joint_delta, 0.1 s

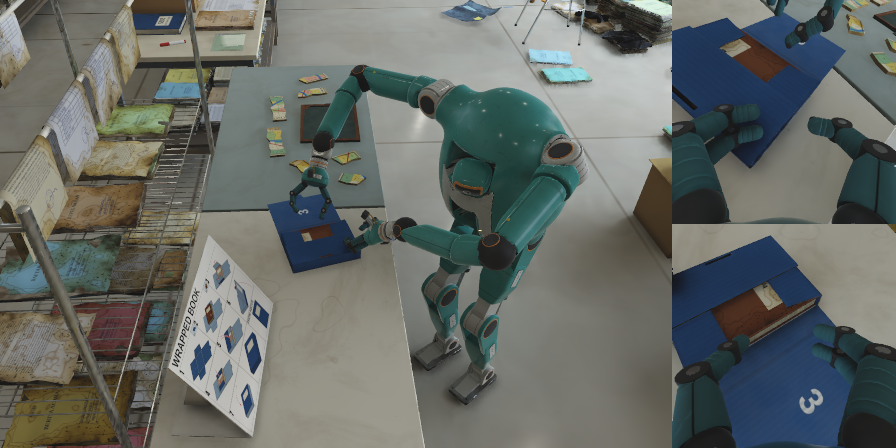R joints 12 86 -21 112 85 -25 73, 468 -360 65, 59 40 -70, 61 -79 7, 69, tips 0 -48 146, 12 39 141, -12 38 141. L joints 83 29 -89 97 -130 19 -56, 413 -187 52, 12 -81 -57, -95 -25 15, 45, tips 0 33 129, 12 -31 130, -12 -29 130. Torso joints 460. Base. Camera 1323 889 1277, -47 -60 -64, -79 62 -1

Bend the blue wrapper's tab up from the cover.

R451518523526334514724488t500508493i500496493m500496493 L497495495492504497500502t500500501i500500500m500496502
